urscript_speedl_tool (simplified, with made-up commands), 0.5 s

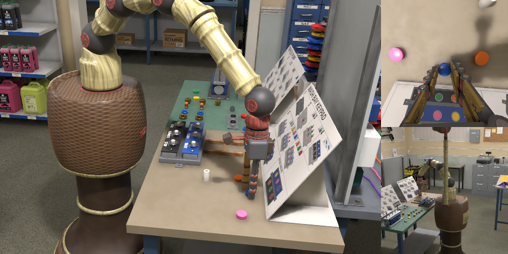R 193 653 944, 0 100 0, -2 0 100, 28. Base. Camera 1498, 1 43 90, 100 -2 0

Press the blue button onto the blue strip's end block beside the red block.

speedl(in_tool([0.036, 0.050, -0.116, 0.00, 0.00, 0.00]), a=5)
rq_move(253)
set_base([0.000, 0.000, 0.000])
